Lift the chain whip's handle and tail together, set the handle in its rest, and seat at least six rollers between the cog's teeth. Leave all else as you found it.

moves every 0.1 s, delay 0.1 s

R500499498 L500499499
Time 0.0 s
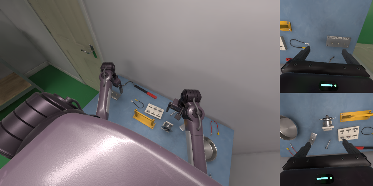C556 R551658310500600500414500551110e546627222 L446668366500600500414500551110e449627276

B499504496
B498515486
B496529474
B495538466
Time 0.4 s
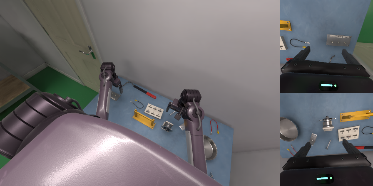C556 R550658310500600500414500551110e545627223 L445667366500600500414500551110e447627277

B495540465
R497499501 B495534470
B496523479
L506497496
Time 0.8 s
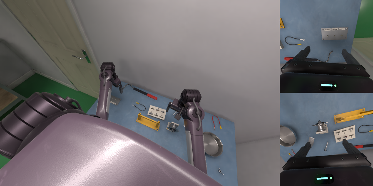C557 R552658310501600500414501551110e550627221 L447668365501600499414501551110e453627274

hold
hold
hold
hold
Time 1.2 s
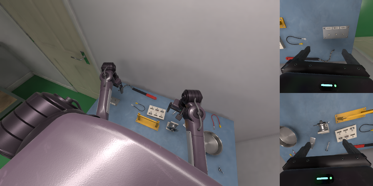C556 R552658310500600500414500551110e546627222 L447667365500600500414500551110e448627276

hold
hold
hold
hold
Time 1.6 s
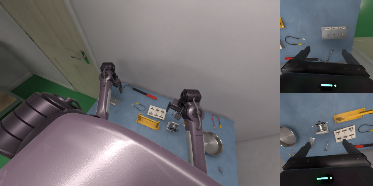C556 R551658310500600500414500551110e547627222 L447668365500600500414500551110e450627276

hold
L510499501500506500465
R499499499 L520500505500512500500
L532502509500519500500
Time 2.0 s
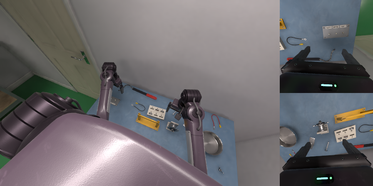C556 R551658310500600500414500551110e546627223 L449668367500600500417500556110e450627277

L540503511500526500500
L544505511501529500500
L544508510501531500500
L543512510500533500500
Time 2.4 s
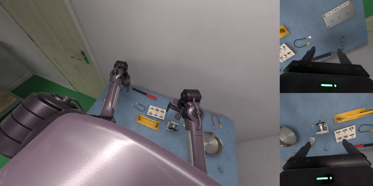C556 R551658310500600500414500551110e546627222 L467670372499600500446500584075e453626282

L541515510500534499500
L536518510500534499500
L532522508501534499500
L527526507501534499500
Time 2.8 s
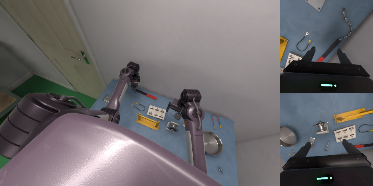C556 R551658310500600500414500551110e546627222 L482677376500600499489501599075e457623290

L522527505500533500500
L514523502501527500500
L506518500501519499500
L502509499500510499500
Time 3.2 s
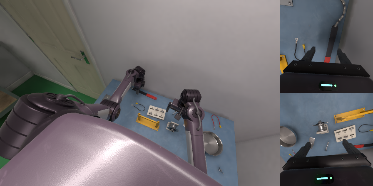C556 R551658310500600500414500551110e546627222 L492690379499600500541500591075e457618298

hold
L500499499501500500500
hold
hold
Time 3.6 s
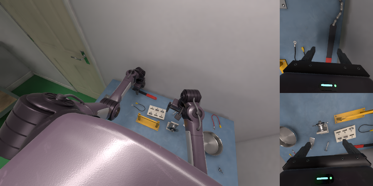C556 R551658310500600500414500551110e546627222 L493691380500600500546500589075e457618300

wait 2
L500498497
L500497497
L500498497
hold
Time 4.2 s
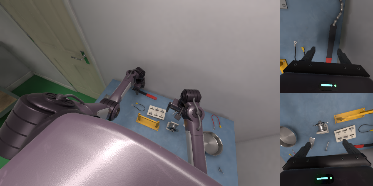C556 R551658310500600500414500551110e546627222 L493691379500600500546500589075e457618299

hold
hold
L499502500
L499508500
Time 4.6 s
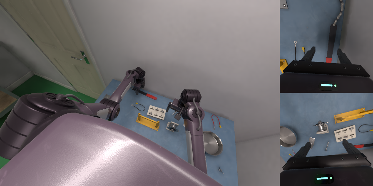C556 R551658310500600500414500551110e546627222 L492691379500600500546500589075e457618299

L499517500
L499522500500501500500
L499517500
L500510498
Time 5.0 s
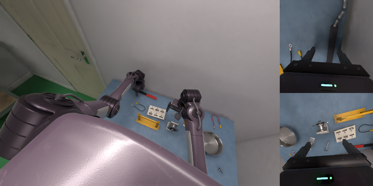C556 R551658310500600500414500551110e546627222 L492698380500600500546500589075e456616302

L501505498
L500503498
hold
L500499498
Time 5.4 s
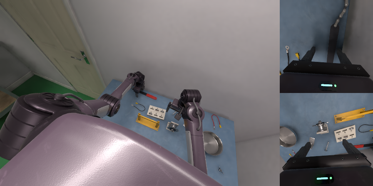C556 R551658310500600500414500551110e546627222 L492702380500600500546500589075e457615304

L500499498500500500460
L500499498500500500460
L501498498500500500460
hold
L500498498500500500460
L500499498500500500460
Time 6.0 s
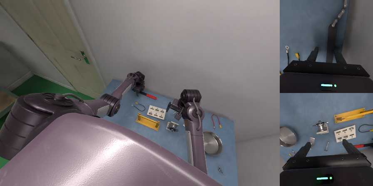C556 R551658310500600500414500551110e546627222 L492702380500600500546500589047e457615304

L500499498500500500465
hold
hold
hold
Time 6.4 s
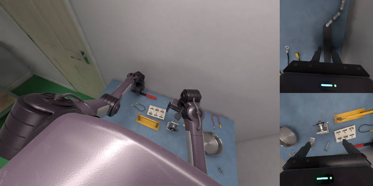C556 R551658310500600500414500551110e546627222 L492702380500600500546500589028e457615304

hold
hold
L500495498
L500491498500499500500
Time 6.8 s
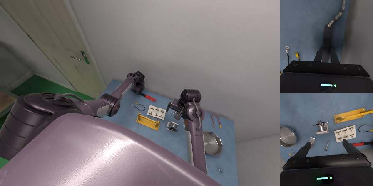C556 R551658310500600500414500551110e546627222 L492702380500600500546500589024e457615304

L499481497501497500500
L497472494502494500500
L494466487502486499500
L490466480502478498500
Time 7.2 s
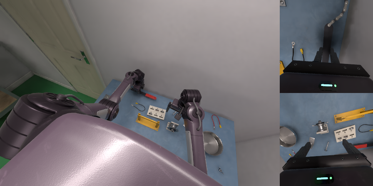C557 R551658309500600500414500551110e546627222 L491693378500600502539498592024e455618299

L487472475502474497500
L487479472502473496500
L488484471502472496500
L489486471501472496500
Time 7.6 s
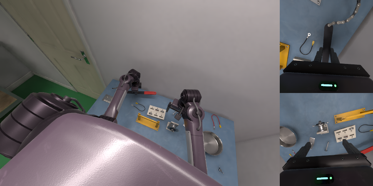C556 R551658310500600500414500551110e546627222 L485682367504600506499494600024e455626281

L489487470501473496500
L489488469502473496500
L490490469503473496500
L491491468503473497500
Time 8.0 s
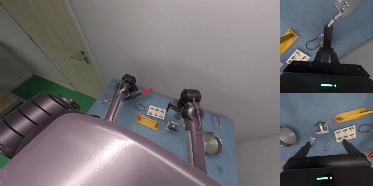C556 R551658310500600500414500551110e546627222 L480677354507599511457492590024e453629263

L491491467503473497500
L491491467503473497500
L492492466503473497500
L493493466503474497500
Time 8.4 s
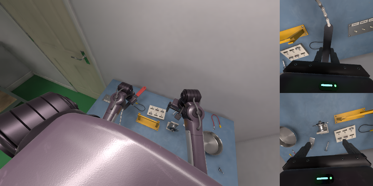C556 R551658310500600500414500551110e546627223 L476673340505598519423491563024e443627247

L494493466504473497500
L495494465504473498500
L497495463503473498500
L501496463502473497500
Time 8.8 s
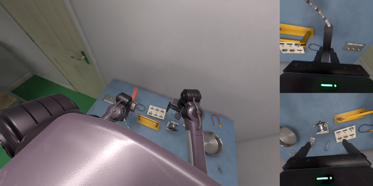C556 R551658310500600500414500551110e546627223 L474671325498597526404492525024e419619242

L504498462502473498500e455476563
L507500461502473498500e471478577
L510504462501473498500
L515507462499472498500
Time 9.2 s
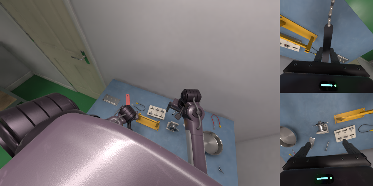C556 R551658310500600500414500551110e547627223 L476671308490596527402495483024e398608268

L522511463498472498500
L530516464498473496500
L536521468497474495500
L538526472496474494500
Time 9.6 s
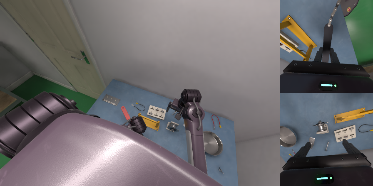C556 R551658310500600500414500551110e546627223 L486678293485597519418498443024e406611283

L537529475495475493500
L535530479496476492500
L528526484497480493500
L520520489498486495500
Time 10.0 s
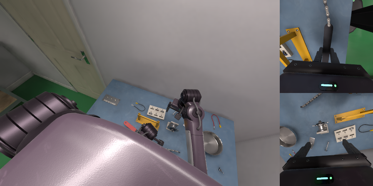C556 R551658310500600500414500551110e546627223 L502692283490599506445500416024e421623269

L511511494499493497500
hold
hold
hold
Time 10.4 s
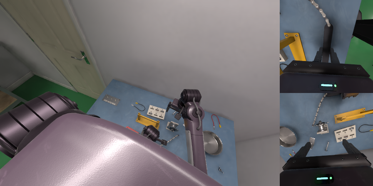C556 R551658310500600500414500551110e546627223 L506696281493600504454500411024e427625259

hold
hold
hold
hold
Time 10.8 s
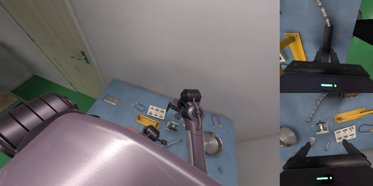C556 R551658310500600500414500551110e546627223 L506696281493600504453500412024e427625259

hold
hold
hold
hold
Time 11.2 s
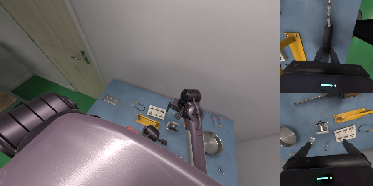C556 R551658310500600500414500551110e546627223 L506696281493600504453500412024e427625259

hold
hold
hold
hold
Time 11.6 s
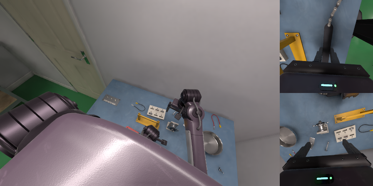C556 R551658310500600500414500551110e546627223 L506696281493600504453500412024e427625260

hold
hold
R501498491500504500460 L504505497499497497500
R504497483500508500460 L507511496498494495500
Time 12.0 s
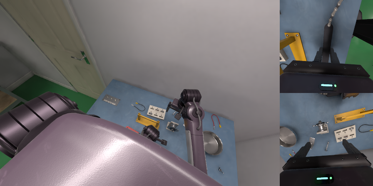C556 R551658310500600500414500551110e546627223 L506696281494600504454501411024e427625259

R506496473500512500460 L506511494498494496500
R508496466500516500460 L505508496499495497500
R508498464500518500460 L503506498
R508500464500518500460 L501504499500499499522
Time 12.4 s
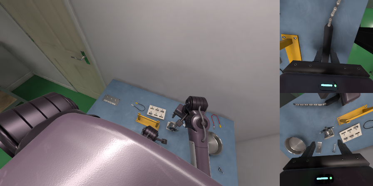C556 R554656298500600500427500568070e547628214 L508701280500600501461500408024e431625247

R508503465500519500460
R507506465500520500460
R507509466500520500466
R507513467499521500500
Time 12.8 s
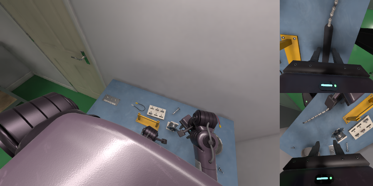C556 R558658283500600501451499587039e548628198 L509702280500600501462501408046e432625245

R506517469499521500500 L499498499
R506521472500521500500 L497496500
R506524475500521499500 L487491505
R504527477500520499500 L474486510
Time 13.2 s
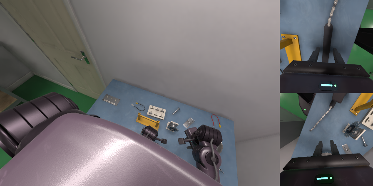C556 R561667270500600500482500598026e547625183 L508701281500600501462501408046e431625246

R503529480500519500500 L464483515
R502530483500519500500 L458483517
R502532487500519500500 L456485518
R502532489500517500500 L457489519
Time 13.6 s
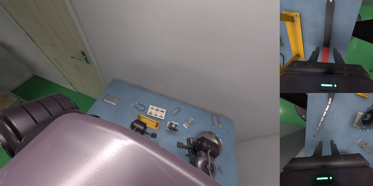C556 R563678262500600500508500600026e542622175 L494694286501600500462501408046e422620240

R501527493500513499500 L465494515
R500519497500510499500 L474497510
R500509499500505500500 L486499505
R500502499
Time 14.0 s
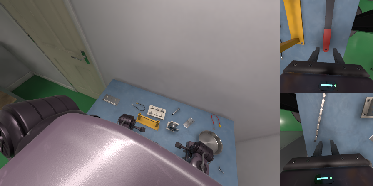C556 R564691259500600500531500595026e536622176 L477691293501600500462500408046e423614227

hold
hold
hold
hold
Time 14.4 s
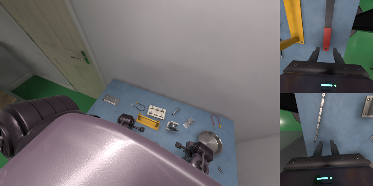C556 R564691259500600500530500595026e536622176 L477691293500600500462501408046e424614226

L500500500
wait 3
R495501490500507500500 L500501500
R491503481500514500500 L500504500
R490507480500516500500 L499508500
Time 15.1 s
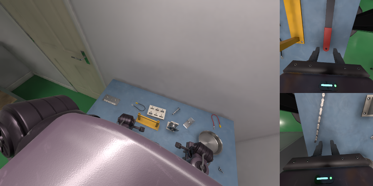C556 R563691257500600500535500594026e535621175 L477691294500600500462500408046e424614226

R492511483500517500500 L499511499499501500500
R494516487500517500500 L499516499
R495518492500515500500 L500519500
R497515495500509500500 L500515500
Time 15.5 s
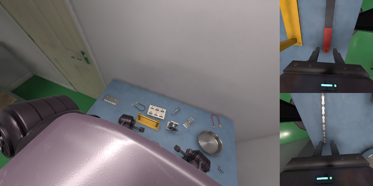C556 R560696251500600500558500582026e526618173 L477697294500600500461500408046e429615225

R499510498 L500510500
R500506499 L500506499e499501502
R500504500 L499504499e497500502
hold
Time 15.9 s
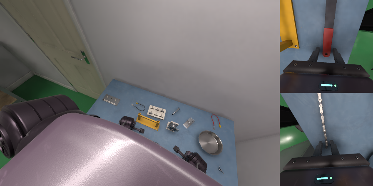C556 R559702249499600500564500577026e521618175 L477702294500600499461499408046e431616224

hold
hold
R500500500500500499474 L499500500500500500460
L499500500500500500460
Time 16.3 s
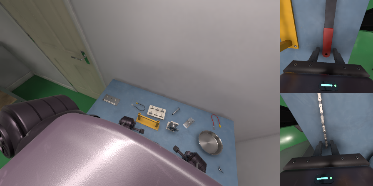C556 R559702249500600500564500577026e521618176 L477702294500600500461500408046e431615224

L499500499500499500460
hold
L500500500500500500460
L500500500500501500470
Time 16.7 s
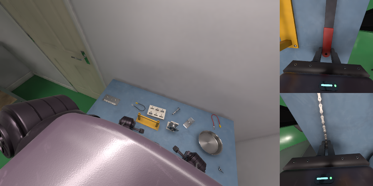C556 R559702249500600500564500577008e522618175 L477702294500600500462500408028e431615224

hold
hold
hold
hold
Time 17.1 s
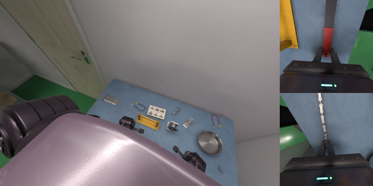C556 R559702249500600500564500577008e522618175 L477702294500600500461500408027e431615224

hold
hold
hold
hold
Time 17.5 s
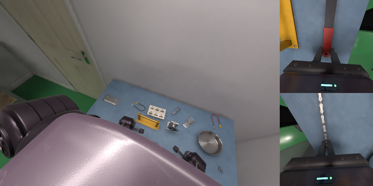C556 R559702249500600500564500577008e522618175 L477702294500600500461500408027e431615224

R500496499 L500497500
R500491499 L500492500
R500483500500500501500 L500483499500499501500
R500474500 L500474499
